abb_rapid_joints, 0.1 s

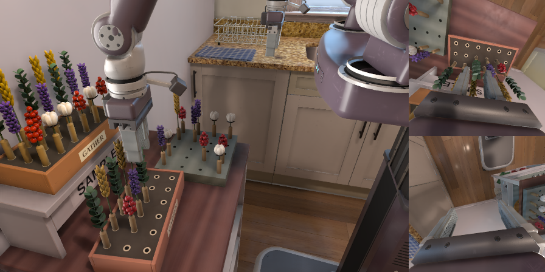R joints 26 3 34 124 0 18 -27, 285 -300 247, 0 0 -100, 0 100 0, 94. L joints 16 37 24 87 0 32 -6, 467 308 192, 0 0 -100, -19 98 0, 34. Torso joints 911. Base. Camera 196 694 511, 27 -80 -54, -95 -32 -1
T_ROB_R: MoveAbsJ [26.5,3.1,34.4,124.4,0.1,18.1,-26.6], vmax, fine, tool0;
T_ROB_R: g_MoveTo 94.0;
T_ROB_L: MoveAbsJ [16.3,36.8,24.2,87.3,-0.1,31.9,-5.5], vmax, fine, tool0;
T_ROB_L: g_MoveTo 33.8;
Set_torso [911.5];
Set_base [0.0,0.0,0.0];

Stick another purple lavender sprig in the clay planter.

T_ROB_R: MoveAbsJ [26.6,3.0,34.5,124.5,0.1,18.0,-26.7], vmax, fine, tool0;
T_ROB_L: MoveAbsJ [14.9,32.3,23.5,89.9,-0.1,34.5,-4.1], vmax, fine, tool0;
Set_base [-0.2,0.2,0.0];
